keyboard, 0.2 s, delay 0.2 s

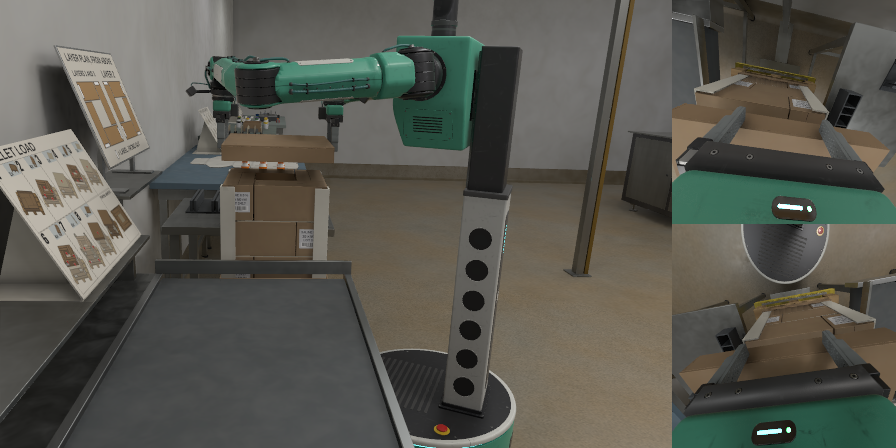R -3 189 1649, 1 100 1, 11 1 -99, 110. L -330 189 1613, -1 100 0, -11 0 99, 110. Base. Camera 1267, 1 26 97, 100 -4 0

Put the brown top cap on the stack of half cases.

R> w1 x1 L> w1 B -7 13 0.0
